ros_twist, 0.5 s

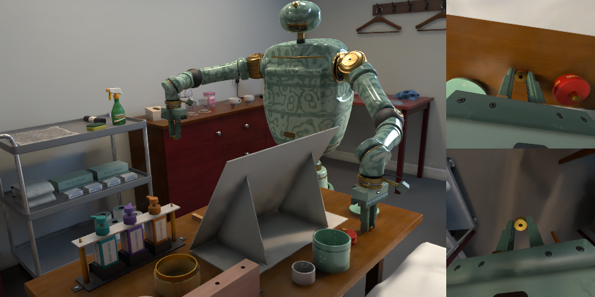R 511 -338 156, 1 -1 -100, -12 99 -1, 23. L 519 525 16, 1 0 -100, 99 -12 1, 23. Base. Camera 1510 946 534, -68 -68 -27, -70 71 -4

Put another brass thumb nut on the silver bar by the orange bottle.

right_twist: {linear: {x: 0.000, y: 0.000, z: 0.000}, angular: {x: 0.00, y: 0.00, z: 0.00}}
right_gripper: {position: 0.019}
left_twist: {linear: {x: -0.041, y: 0.025, z: 0.106}, angular: {x: 0.00, y: 0.00, z: 0.00}}
left_gripper: {position: 0.019}
cmd_vel: {linear: {x: 0.000, y: 0.000}, angular: {z: 0.000}}
